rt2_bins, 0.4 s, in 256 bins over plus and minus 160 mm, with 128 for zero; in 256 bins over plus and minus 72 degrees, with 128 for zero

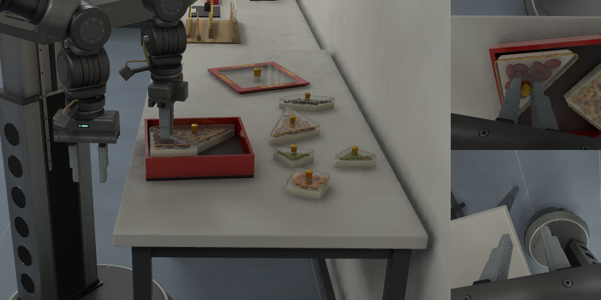R 425 -323 112, 0 0 -100, -81 -59 0, 38. L 365 -47 97, 0 0 -100, -44 90 0, 15. Base. Camera 1353 -1123 691, -56 73 -40, 79 62 2

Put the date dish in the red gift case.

0 128 128 128 128 128 128 167 128 126 106 128 128 128 233 128 128 128
